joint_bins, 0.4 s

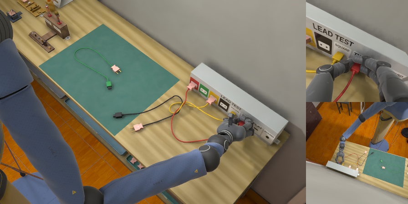R joints -37 19 68 86 -33 -8 106, 181 -1050 60, 65 -58 -49, -49 -82 30, 4, tips 0 -20 177, 15 -3 168, -15 16 175. Torso joints 894. Base. Camera -528 -655 1261, 56 -1 -83, -2 -100 0

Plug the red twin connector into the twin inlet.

126 125 129 131 127 128 128 10 128 115 132 128 128 128 128 144 134 128 128 128 128
